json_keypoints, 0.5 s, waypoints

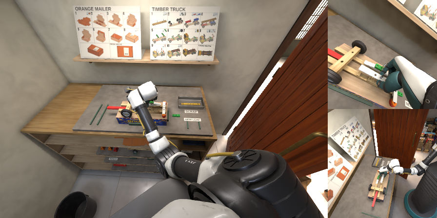R 573 -255 173, 10 7 -99, 81 -59 4, 6, tips 15 31 124, 16 59 126, 7 45 65, -10 42 58, -22 41 52. Base. Head -33 46. Camera 60 -46 689, 59 -37 -72, -54 -84 0
{"arm": {"points": [560.8, -263.1, 291.8, 562.1, -247.0, 172.1, 583.3, -262.6, 173.2], "thumb": [15.2, 30.8, 124.3], "index": [15.6, 59.5, 125.5], "middle": [6.8, 44.8, 64.5], "ring": [-10.4, 41.6, 57.7], "little": [-21.8, 41.0, 52.3]}, "base": [0.0, 0.0, 0.000], "head": [-0.567, 0.800]}

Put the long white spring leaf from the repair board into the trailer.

{"arm": {"points": [560.4, -263.0, 263.5, 564.5, -248.7, 144.0, 580.6, -260.5, 144.8], "thumb": [16.0, 38.5, 122.5], "index": [16.3, 53.1, 124.0], "middle": [6.8, 44.8, 64.4], "ring": [-10.5, 41.7, 57.6], "little": [-21.2, 40.2, 52.8]}, "base": [0.0, 0.2, 0.000]}
